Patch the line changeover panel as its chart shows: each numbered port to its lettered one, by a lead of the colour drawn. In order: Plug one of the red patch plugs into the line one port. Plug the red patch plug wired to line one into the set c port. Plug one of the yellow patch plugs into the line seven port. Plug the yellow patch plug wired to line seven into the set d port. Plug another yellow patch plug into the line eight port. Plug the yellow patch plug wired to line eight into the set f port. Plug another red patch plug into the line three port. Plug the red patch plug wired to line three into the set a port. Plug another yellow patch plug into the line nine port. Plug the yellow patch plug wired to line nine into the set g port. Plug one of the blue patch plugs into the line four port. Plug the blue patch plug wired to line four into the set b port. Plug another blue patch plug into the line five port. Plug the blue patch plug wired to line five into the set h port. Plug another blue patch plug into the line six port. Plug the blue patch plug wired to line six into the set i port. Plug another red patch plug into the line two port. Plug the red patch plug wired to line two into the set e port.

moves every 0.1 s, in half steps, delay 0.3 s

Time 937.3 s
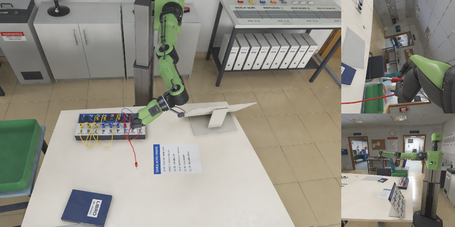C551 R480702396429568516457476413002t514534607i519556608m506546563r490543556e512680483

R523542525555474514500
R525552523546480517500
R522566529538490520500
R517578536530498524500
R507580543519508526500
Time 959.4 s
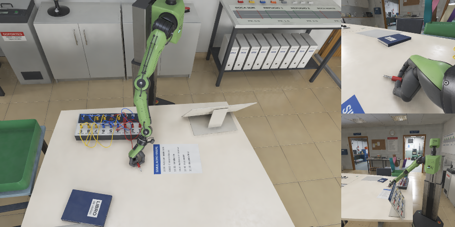C551 R481841419525584452411500454001t518535605i519558607m506544566r490542558e480754509

R500496500
R500486500e500486500
R500472500e503472500
R501458501e497460500
R500448503e489452500
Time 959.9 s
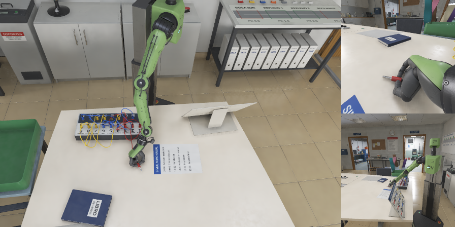C551 R481841419525584451411500454002t518535606i520558608m506545563r490543556e479754509

R499442501e484448501
R500448500e492452500
R500452500e497456500
R500454500e497456500
R500454500e500456500
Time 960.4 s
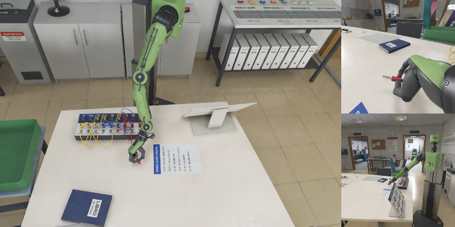C551 R481828419525584451411499454002t518535606i520558608m506545563r490543556e478743509

R500454500e500456500
R500454500e497456500
R500456500e500458500
R501464501e511462500
R501478501e514474500
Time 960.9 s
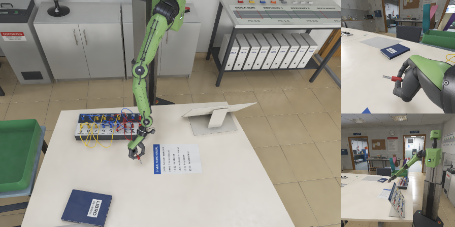C551 R481815419525584451411499454002t518535606i520558608m506545563r490543556e478730509

Re506490500
hold
hold
hold
hold
